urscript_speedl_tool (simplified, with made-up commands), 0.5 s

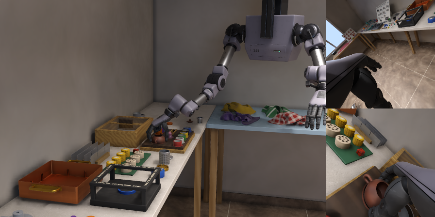R -22 580 2003, 0 100 0, -100 0 -2, 67, tips 15 6 125, 24 88 125, 5 88 125, -12 43 55, -28 40 51. L 625 382 1564, 0 100 0, 60 0 80, 96, tips 15 12 123, 26 -105 124, 5 -106 125, -16 -106 122, -40 -102 103. Base. Camera 628, 0 20 98, 100 0 0

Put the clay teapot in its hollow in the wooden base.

right: speedl(in_tool([-0.001, 0.000, -0.004, 0.00, 0.00, 0.00]), a=5)
right: rq_move(65)
right: set_thumb([-0.004, -0.032, 0.000])
right: set_index([0.001, 0.018, -0.001])
right: set_middle([0.000, 0.018, 0.001])
right: set_ring([0.000, 0.000, 0.000])
right: set_little([0.000, 0.000, 0.000])
left: speedl(in_tool([0.000, 0.000, 0.000, 0.00, 0.00, 0.00]), a=5)
left: rq_move(0)
left: set_thumb([0.000, 0.000, 0.000])
left: set_index([0.000, 0.000, 0.000])
left: set_middle([0.000, 0.000, 0.000])
left: set_ring([0.000, 0.000, 0.000])
left: set_little([0.000, 0.000, 0.000])
set_base([0.000, 0.000, 0.000])
